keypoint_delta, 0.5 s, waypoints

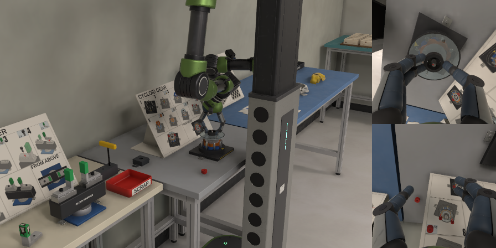R 140 723 2223, -1 100 0, -32 0 -95, 81, tips 0 -50 145, 12 49 147, -12 48 147. L 118 752 1962, 0 100 -3, -97 1 25, 31, tips 0 25 145, 12 -24 147, -12 -22 146. Base. Camera 856, 0 35 94, 100 0 0

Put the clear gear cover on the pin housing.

R500500500499500496502500504t500500500i500499500m500500500 L500515500515501496487501503t500490497i500509498m500507498 B500500500
